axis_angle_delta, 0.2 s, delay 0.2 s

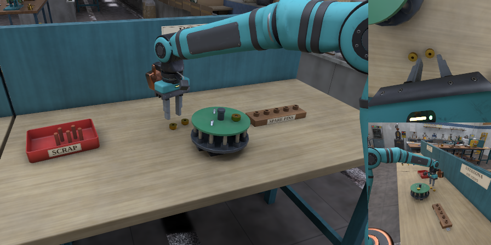R 779 -113 859, 0 0 -100, 22 98 0, 37. Base. Camera 225 545 1294, 53 -70 -48, -79 -61 0

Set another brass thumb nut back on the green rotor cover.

position: 0.1 0.0 -2.0; rotation: 0.04 -0.11 0.99 3.1
base: 0.0 0.0 0.0
